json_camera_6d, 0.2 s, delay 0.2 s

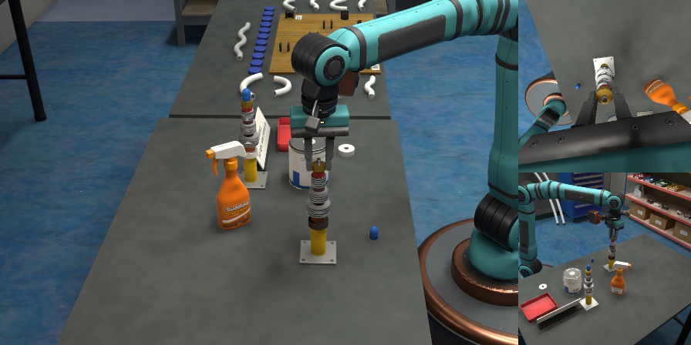R 120 -18 1416, 4 85 53, -100 4 1, 28. Camera 967, -4 -85 -53
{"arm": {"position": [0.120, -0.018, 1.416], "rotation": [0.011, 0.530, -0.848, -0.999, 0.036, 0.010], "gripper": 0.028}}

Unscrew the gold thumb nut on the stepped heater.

{"arm": {"position": [0.119, -0.020, 1.415], "rotation": [0.832, 0.267, -0.486, -0.554, 0.456, -0.697], "gripper": 0.000}}
